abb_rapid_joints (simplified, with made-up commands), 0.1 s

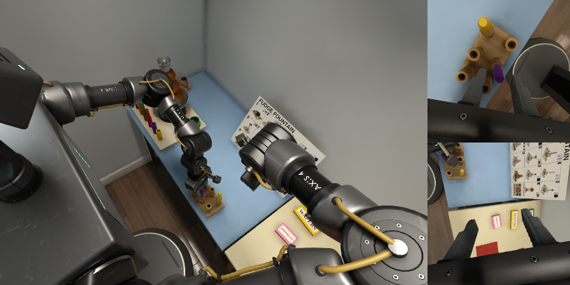R joints 123 29 -119 125 -57 -3 87, 505 -168 1226, 33 13 -94, 93 11 34, 68. L joints 71 5 -112 92 -56 -21 -83, 422 3 900, 4 -17 -98, -97 -25 0, 38. Torso joints 921. Base. Camera 182 -312 1867, 37 41 -83, 78 -63 4
T_ROB_R: MoveAbsJ [123.2,28.6,-118.8,125.3,-57.4,-2.7,86.5], v10, fine, tool0;
T_ROB_R: g_MoveTo 67.7;
T_ROB_L: MoveAbsJ [71.1,5.5,-111.8,92.2,-56.5,-21.2,-82.7], v10, fine, tool0;
T_ROB_L: g_MoveTo 37.9;
Set_torso [921.3];
Set_base [0.0,0.0,0.0];

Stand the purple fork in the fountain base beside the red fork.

T_ROB_R: MoveAbsJ [123.2,28.6,-118.8,125.4,-57.4,-2.8,86.5], v10, fine, tool0;
T_ROB_L: MoveAbsJ [68.8,4.7,-113.0,88.3,-53.9,-21.6,-85.9], v200, fine, tool0;
